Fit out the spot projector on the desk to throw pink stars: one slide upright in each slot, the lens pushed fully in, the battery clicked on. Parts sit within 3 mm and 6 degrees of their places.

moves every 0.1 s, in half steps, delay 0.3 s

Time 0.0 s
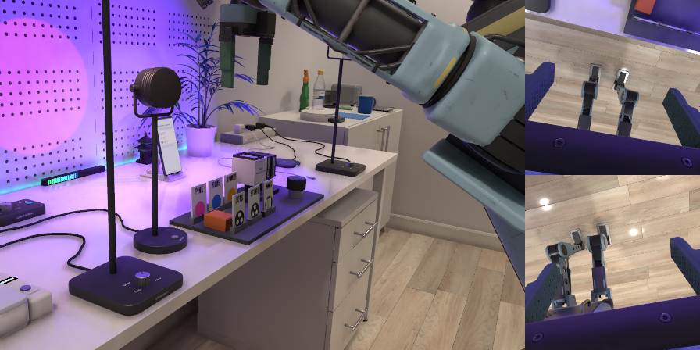C514 R569506524499600500547501588110e643451545 L493515469501600500548500588110e495473393

hold
L501498494
L504496485
L509492470
L512490453
L517484434
L521480419
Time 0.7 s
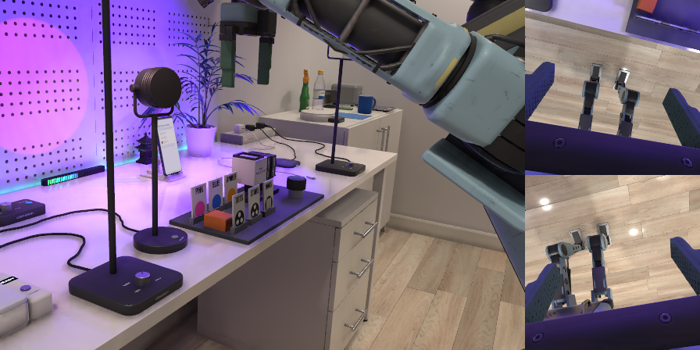C514 R569506524499600500547501588110e643451545 L494514467500600500548500588110e495472391

L523478411e506492416
L525478407
L525478407
L525478409
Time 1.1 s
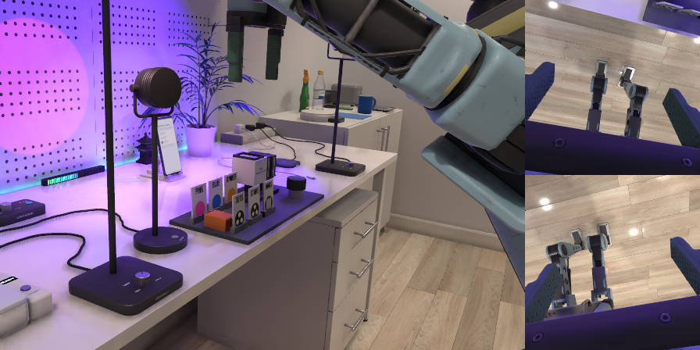C514 R569506524499600500547501588110e643451546 L498511452500600500548500588110e494472379

L522480417
L519482430e518504438
L513488447e513506455
L508492466e504510473
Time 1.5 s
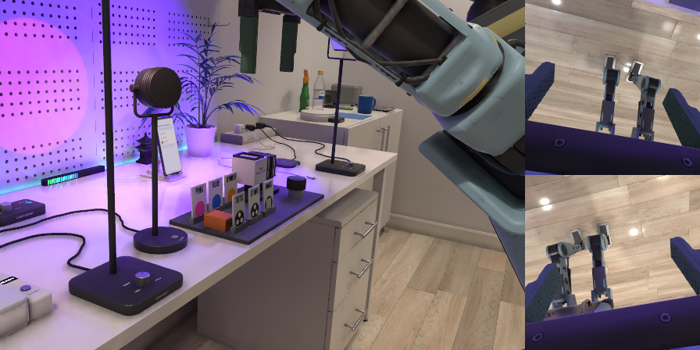C514 R569505524499600500547501588110e643451545 L503506432500600500548500588110e497472360

L505496483e500508488
hold
L500500498
hold
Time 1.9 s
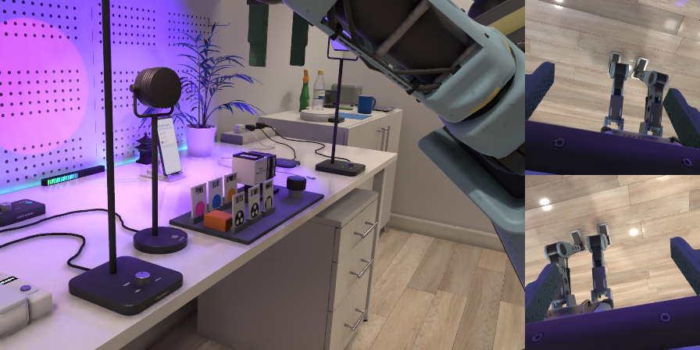C514 R569505524499600500547501588110e643451545 L506504422500600500548500588110e499474350

hold
B501502505
B502506517
B504513533
B505519549
B506523560
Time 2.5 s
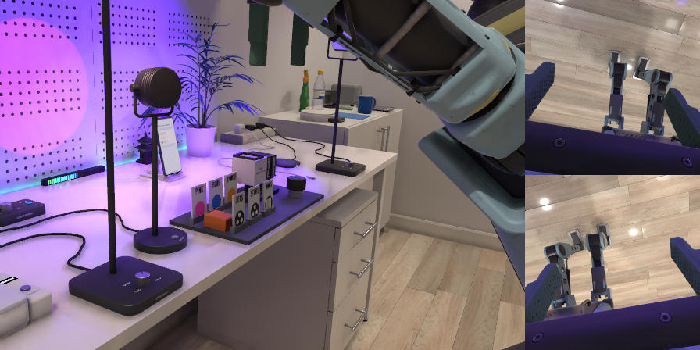C514 R569506524499600500547501588110e642451545 L506504421500600499548500588110e499474349

B507526567
B507526568
B507525566
B506522559
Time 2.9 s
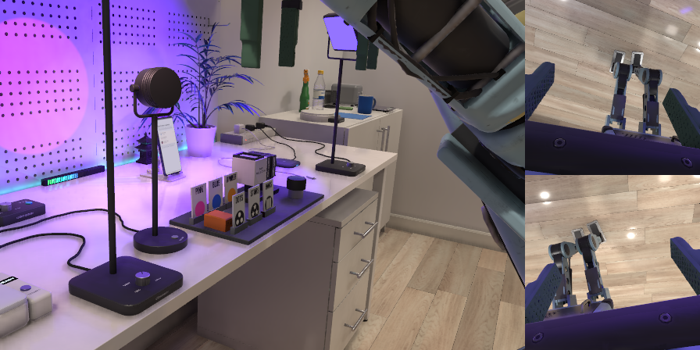C514 R551506512499600500535501594110e621451543 L502504401501600499535500594110e506474329

B505518548
B503513533
B502506516
hold
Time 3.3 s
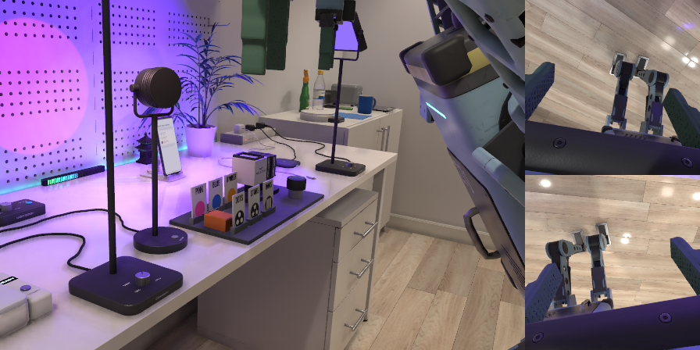C514 R528505489500600500516500599110e591451533 L501504371501600500516500599110e519474301

hold
hold
hold
hold
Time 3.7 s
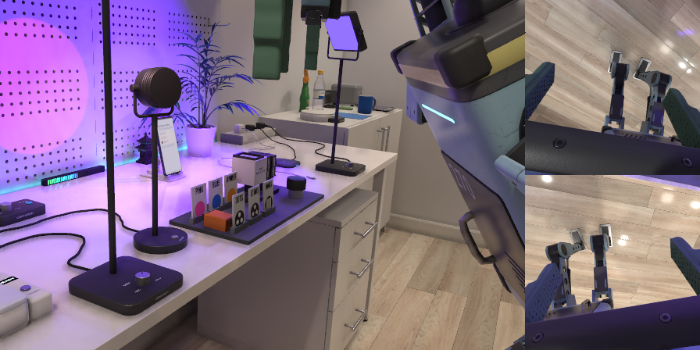C514 R521505480500600500509500600110e581450529 L503504361501600500510500599110e525474292

hold
hold
hold
R498502500500498500500
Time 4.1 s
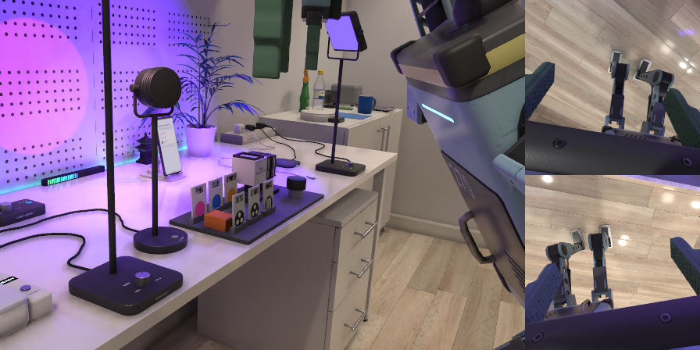C514 R522505481499600499509501600110e582451529 L503504362501600500510500599110e525474293

R494506501500494500500
R489512504500488500500
R483520505500482498500e474516513
R479526508500476498500e467524518
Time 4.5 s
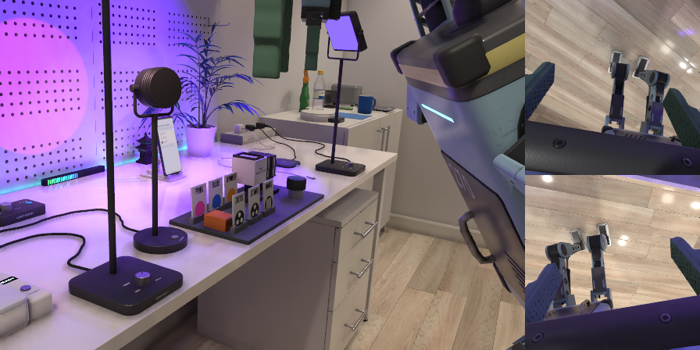C514 R521506481499600499508501600110e582451529 L503504362501600500510500599110e525474293

R475532508500470500500e465528520
R471536511500466500500e463532520
R469542511500464500500e459540523
R468548514498462500500e460546525
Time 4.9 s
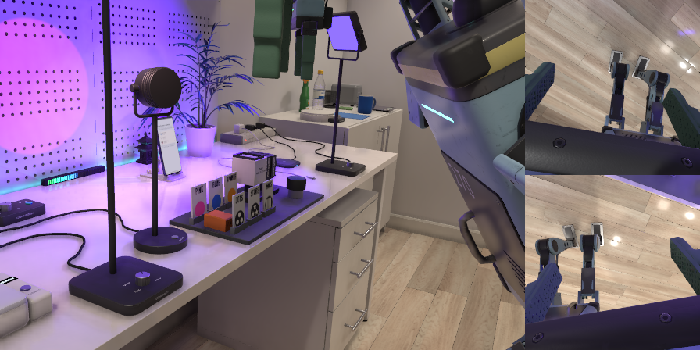C514 R517510482500600499493501600110e577454531 L503504362501600500510500599110e525474293

R468554516498460500500e462550525
R468558518498460500500e464554524
R469560519498460500500e466560526
R469562521496460501500e472562525
